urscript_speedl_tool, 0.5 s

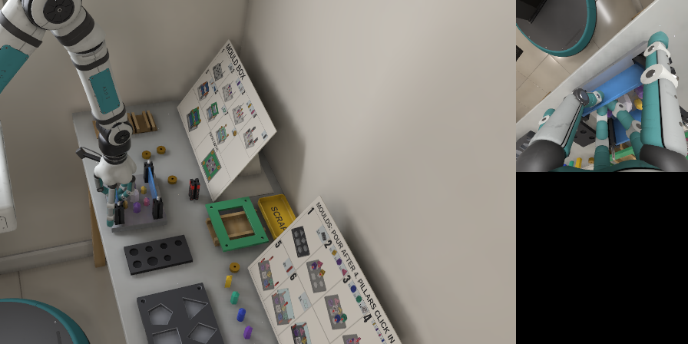R -191 1264 1058, 0 100 0, 95 0 30, 2, tips 0 -7 146, 97 -32 142, 6 8 146, -6 8 146, -89 -29 145. Base. Camera 1335, 11 72 68, 99 -15 0

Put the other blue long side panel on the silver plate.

speedl(in_tool([0.000, 0.000, 0.000, 0.00, 0.00, 0.00]), a=5)
rq_move(243)
set_thumb([-0.002, -0.040, 0.021])
set_index([-0.007, 0.002, 0.004])
set_middle([0.020, 0.023, 0.013])
set_ring([-0.024, 0.033, 0.021])
set_little([0.000, 0.000, 0.000])
set_base([0.000, 0.000, 0.000])
